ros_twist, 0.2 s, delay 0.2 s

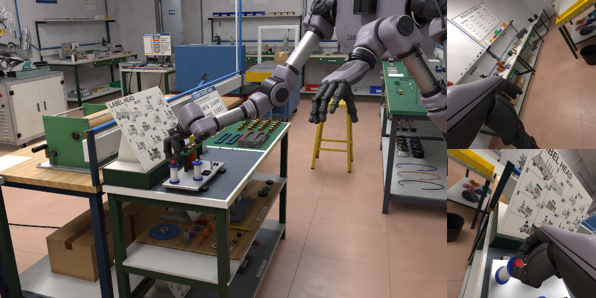R 572 -451 919, 1 -5 -100, 18 -98 5, 14, tips 15 32 124, 22 61 125, 5 61 124, -12 43 56, -28 41 51. L 438 231 1196, 13 16 -98, -99 11 -12, 96, tips 15 12 123, 26 -105 124, 5 -106 125, -16 -106 122, -40 -102 103. Base. Camera 1144 921 1424, -48 -83 -30, -86 51 -2

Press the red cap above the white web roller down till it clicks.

right_twist: {linear: {x: -0.002, y: 0.000, z: -0.006}, angular: {x: 0.00, y: 0.00, z: 0.00}}
right_gripper: {position: 0.017}
right_thumb: {thumb_x: -0.011, thumb_y: -0.117, thumb_z: 0.036}
right_index: {index_x: 0.005, index_y: 0.057, index_z: 0.017}
right_middle: {middle_x: 0.000, middle_y: 0.057, middle_z: 0.023}
right_ring: {ring_x: 0.000, ring_y: 0.000, ring_z: 0.000}
right_little: {little_x: 0.000, little_y: 0.000, little_z: 0.000}
left_twist: {linear: {x: 0.000, y: 0.000, z: 0.000}, angular: {x: 0.00, y: 0.00, z: 0.00}}
left_gripper: {position: 0.096}
left_thumb: {thumb_x: 0.000, thumb_y: 0.000, thumb_z: 0.000}
left_index: {index_x: 0.000, index_y: 0.000, index_z: 0.000}
left_middle: {middle_x: 0.000, middle_y: 0.000, middle_z: 0.000}
left_ring: {ring_x: 0.000, ring_y: 0.000, ring_z: 0.000}
left_little: {little_x: 0.000, little_y: 0.000, little_z: 0.000}
cmd_vel: {linear: {x: 0.000, y: 0.000}, angular: {z: 0.00}}
